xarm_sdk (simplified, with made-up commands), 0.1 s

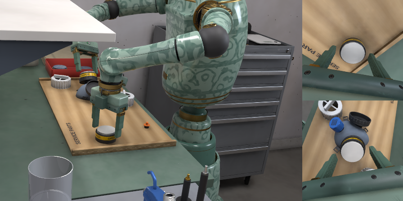R 481 9 95, -10 57 -82, 79 55 28, 82. L 454 445 47, 0 0 -100, -64 77 0, 82. Base. Camera 631 1540 570, -25 -90 -35, -97 23 11
right.set_servo_cartesian([480.9, 9.1, 94.8, 160.9, -30.3, 134.9])
right.set_gripper_position(633)
left.set_servo_cartesian([454.5, 445.5, 47.1, -179.9, 0.2, -140.0])
left.set_gripper_position(634)
base.move(0.0, 0.0, 0.0)

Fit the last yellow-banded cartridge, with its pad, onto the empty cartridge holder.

right.set_servo_cartesian([498.1, -6.1, 105.0, 161.9, -23.7, 139.9])
right.set_gripper_position(749)
left.set_servo_cartesian([454.9, 445.5, 37.6, -179.7, 0.2, -139.9])
base.move(0.0, 0.1, 0.0)
